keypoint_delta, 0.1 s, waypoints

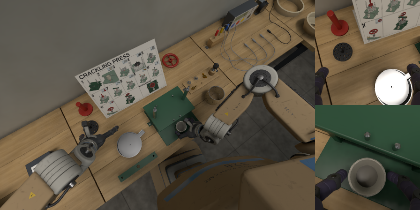R 142 803 161, -40 87 29, 59 1 80, 66, tips 0 -42 146, 0 40 147. L -244 652 106, -12 87 48, 97 0 25, 126, tips 0 75 146, 0 -74 147. Base. Camera 855, 1 94 34, 100 -1 0

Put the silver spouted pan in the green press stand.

R500501499495500493505498510t500496500i500506500 L500500500499500499499500499t500500500 B500500499
